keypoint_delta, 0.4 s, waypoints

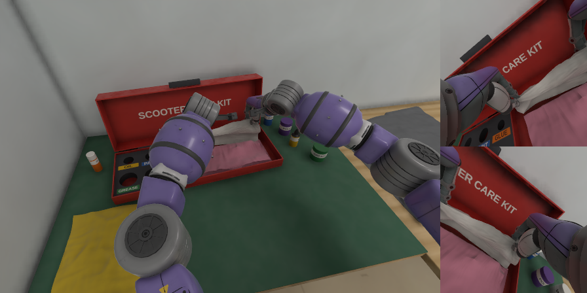R 109 455 615, -6 98 18, -29 -19 94, 0, tips 11 50 119, 22 54 125, 8 59 129, -12 49 122. L -69 455 561, -6 98 18, 29 19 -94, 0, tips 16 -40 122, 22 -51 126, 3 -49 122, -13 -47 122. Base. Camera 550, 0 68 73, 100 0 0

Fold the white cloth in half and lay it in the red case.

R505513482501500499501501499t509527483i497478488m497481490r499500500 L505513482502500499502501499t506463478i496529484m502505497r500500500 B500500500
